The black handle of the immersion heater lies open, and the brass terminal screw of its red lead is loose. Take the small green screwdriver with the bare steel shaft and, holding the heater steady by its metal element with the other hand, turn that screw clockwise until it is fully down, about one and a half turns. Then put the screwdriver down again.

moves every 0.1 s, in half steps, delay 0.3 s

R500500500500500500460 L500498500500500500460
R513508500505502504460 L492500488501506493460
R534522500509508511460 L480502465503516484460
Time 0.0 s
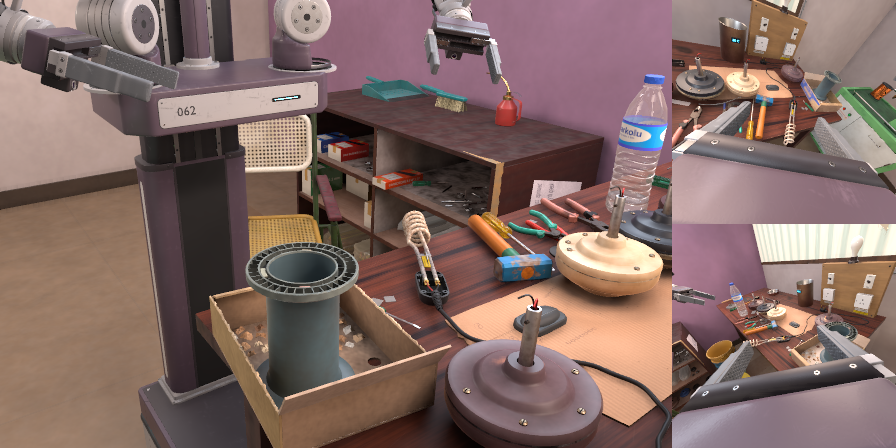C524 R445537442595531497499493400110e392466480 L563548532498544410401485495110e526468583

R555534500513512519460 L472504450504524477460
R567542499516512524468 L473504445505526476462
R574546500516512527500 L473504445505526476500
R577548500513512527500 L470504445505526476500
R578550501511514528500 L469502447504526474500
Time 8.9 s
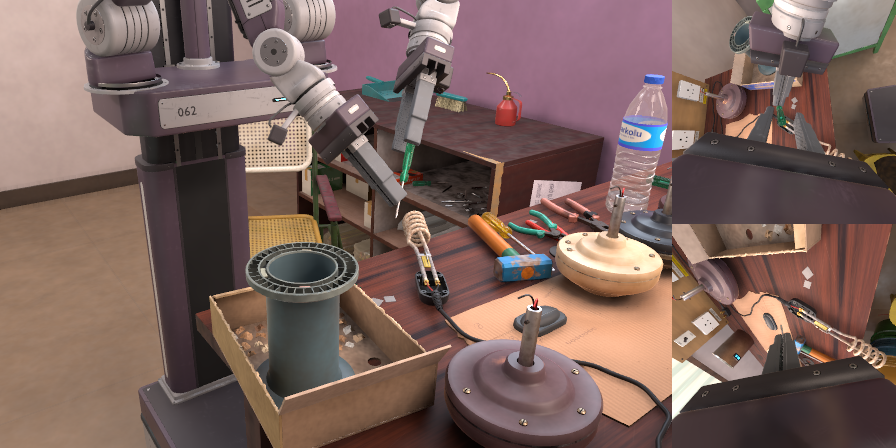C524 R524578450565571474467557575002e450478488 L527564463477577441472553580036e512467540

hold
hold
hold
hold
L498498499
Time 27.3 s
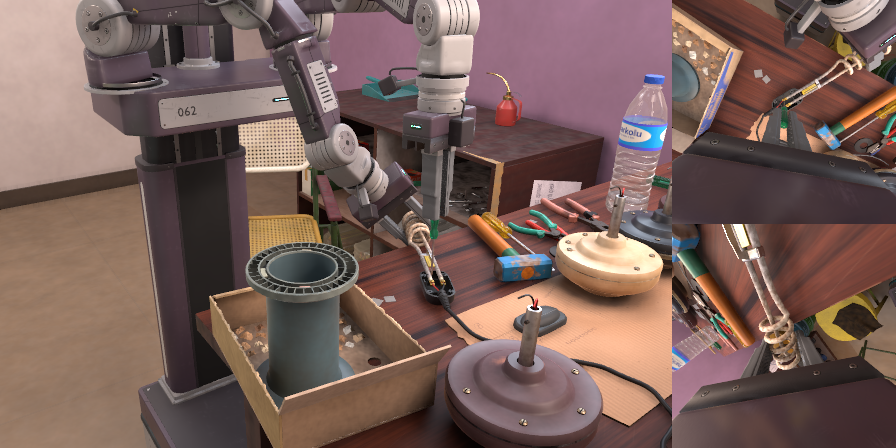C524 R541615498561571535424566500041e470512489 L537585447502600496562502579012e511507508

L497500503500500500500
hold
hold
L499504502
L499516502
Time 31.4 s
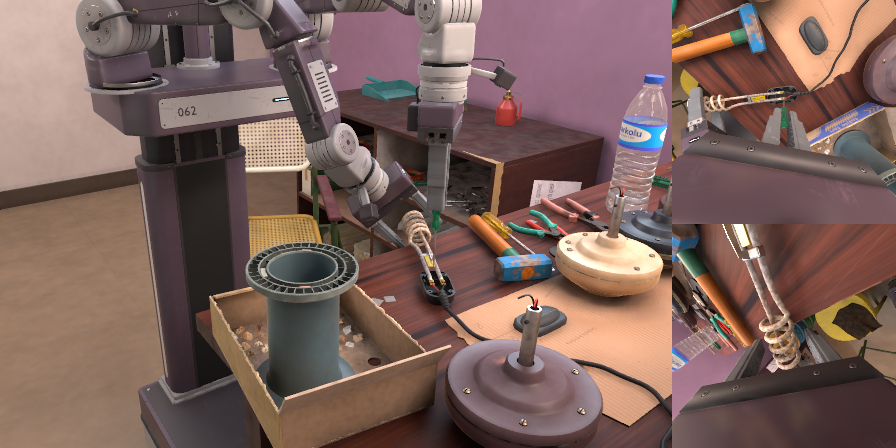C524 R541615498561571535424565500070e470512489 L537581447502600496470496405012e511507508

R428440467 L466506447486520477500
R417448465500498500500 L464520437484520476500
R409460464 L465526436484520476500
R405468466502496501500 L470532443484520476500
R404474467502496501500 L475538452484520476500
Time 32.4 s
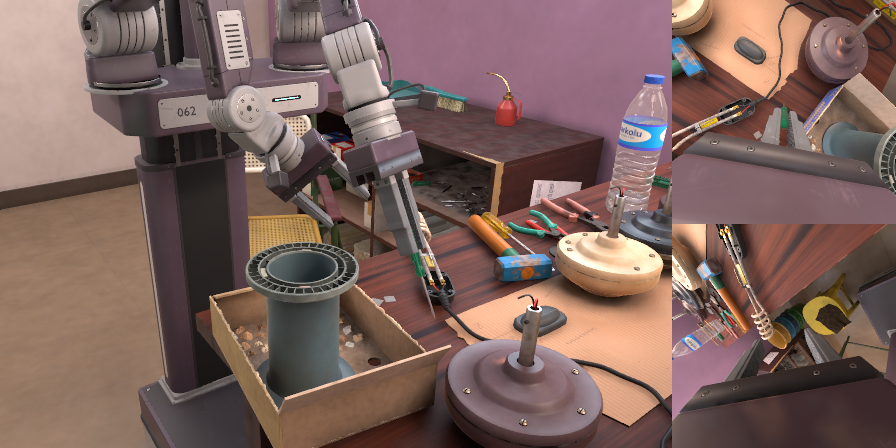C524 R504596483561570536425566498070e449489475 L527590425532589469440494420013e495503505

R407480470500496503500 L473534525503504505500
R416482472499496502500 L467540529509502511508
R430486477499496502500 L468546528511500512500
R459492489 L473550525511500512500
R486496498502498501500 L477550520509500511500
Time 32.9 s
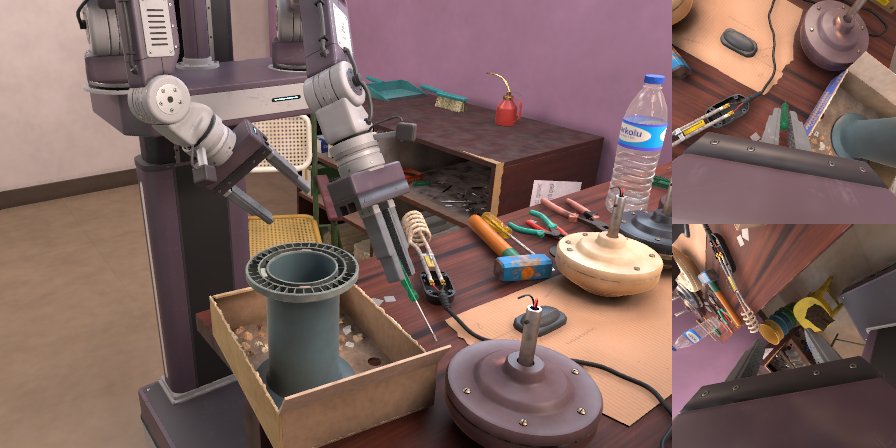C524 R482591475560570538425566497070e432483467 L524599426535586462434494425013e493504504

L484546515508500509500
L488538511506500508500
L493522508503500505500
hold
hold
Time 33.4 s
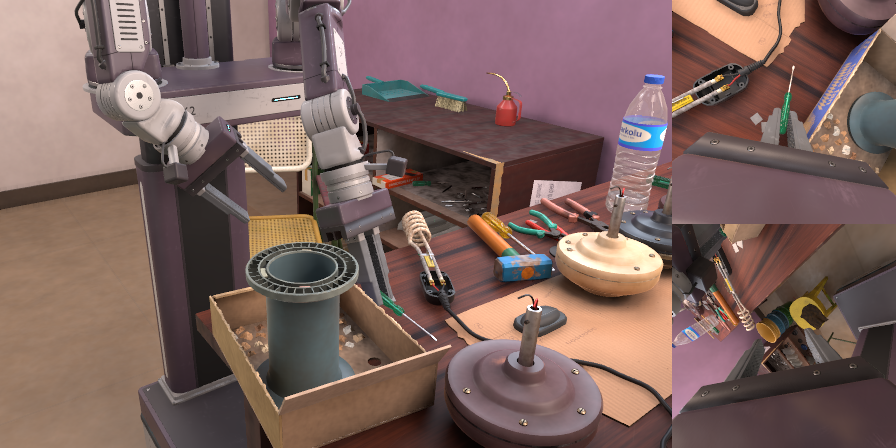C524 R472589471559570539425566495070e425481465 L517613431526592471434495425013e492511502

hold
L500498503
hold
hold
R503500503 L503498503
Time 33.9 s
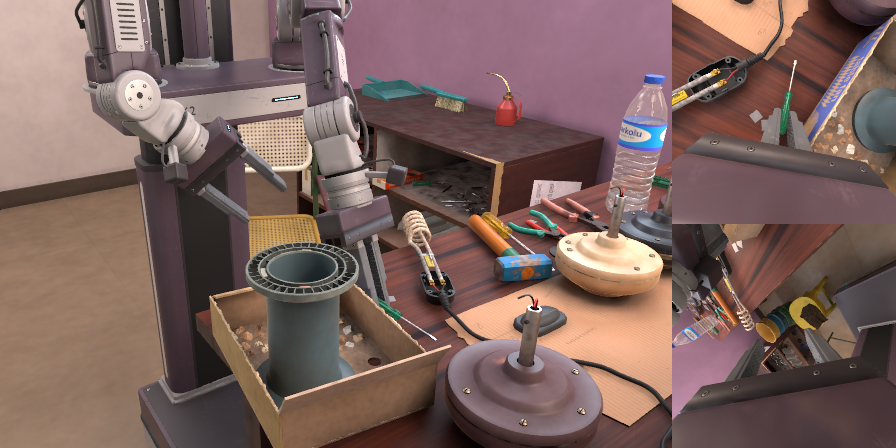C524 R472589471559571539425566495070e425481465 L516615432525593471434494425013e492513502

hold
hold
hold
L500498503500500500510
L500498503500500500507
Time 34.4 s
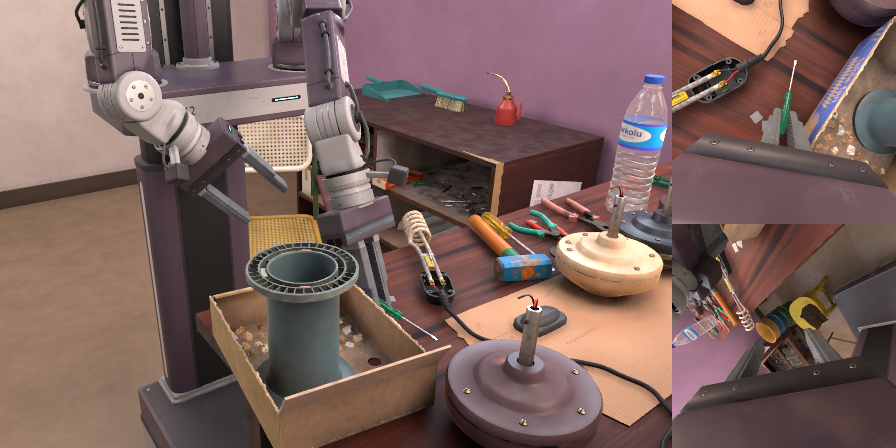C524 R472589471559571539425566495070e425481465 L516615432525593471434494425013e493513502

hold
hold
L499494504
L492470512
L486440519
L479416527
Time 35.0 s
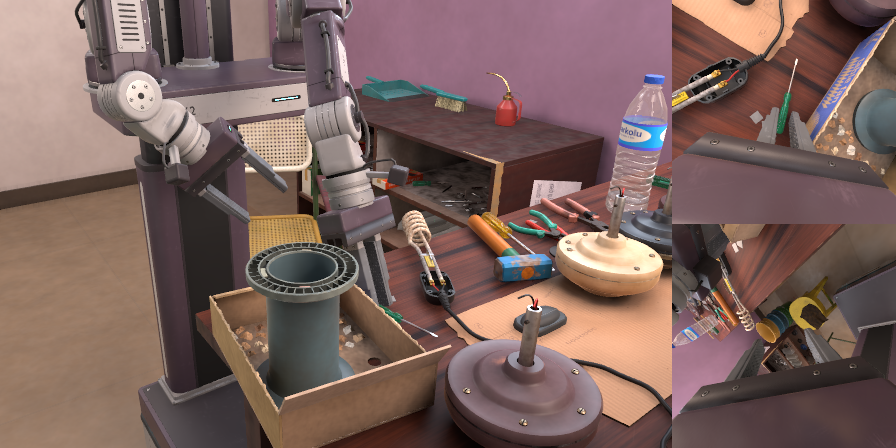C524 R472589471559571539425566495070e425481465 L517615432525593472434494425020e493513502

R499498504 L477404530
L478398529
L479398527
L483408525
L486424522
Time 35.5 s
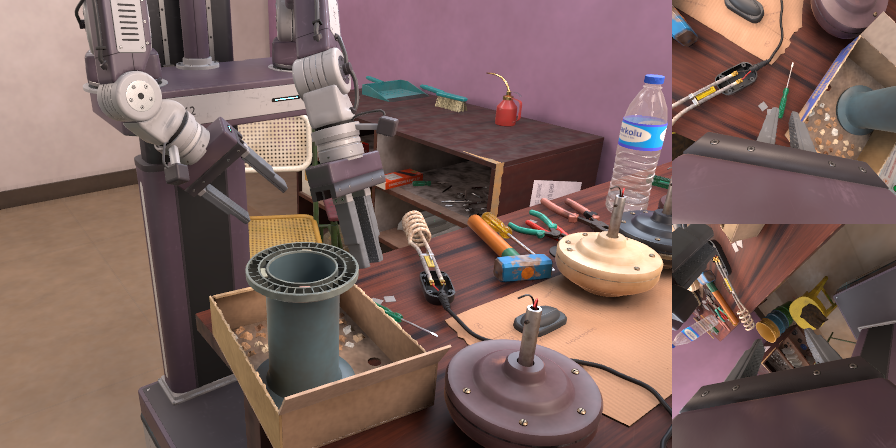C524 R472589472559570539425566495070e425481465 L512597437525592471434494425020e490497506

L491456513
L496484507
hold
L502498501
hold
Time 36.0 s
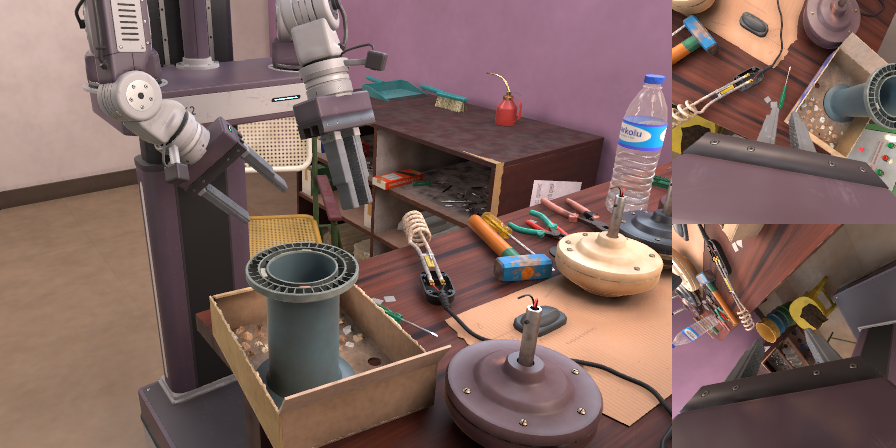C524 R472589472559570539425566495070e425481465 L508578441525592471434494425020e487481515

hold
hold
hold
hold
hold
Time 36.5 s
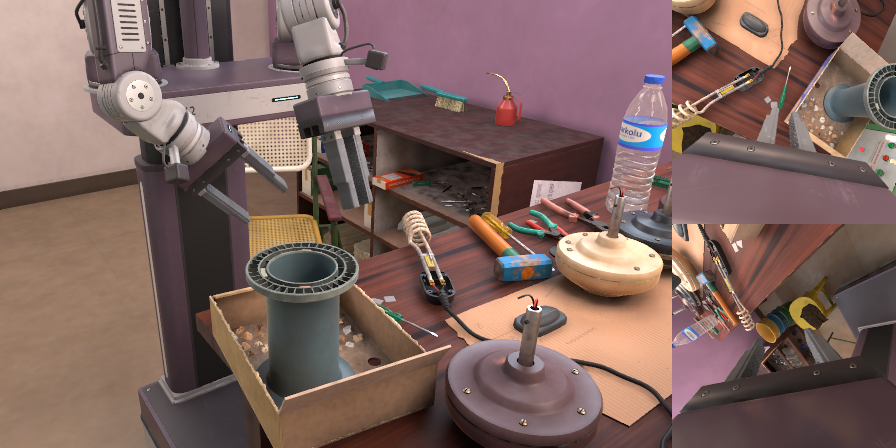C524 R472589471559571539425566495070e425481465 L509578441525593471434494425020e487481515

hold
hold
hold
hold
hold
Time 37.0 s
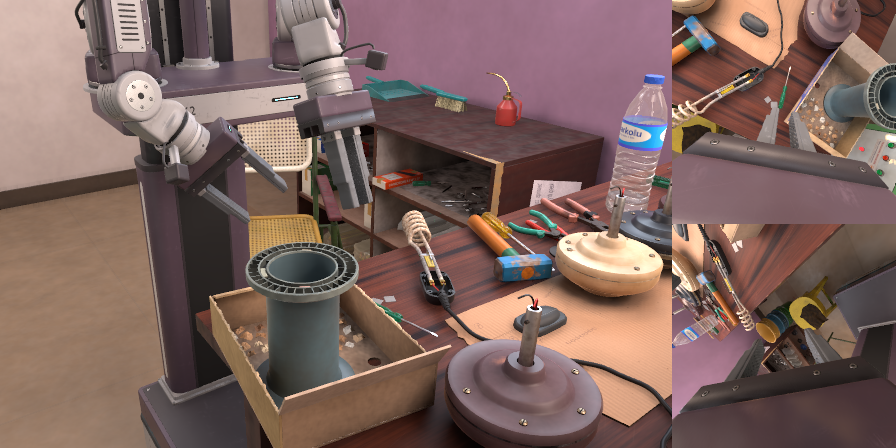C524 R472589471559571539425566495070e425481465 L509578441525593471434494425020e487481515

done
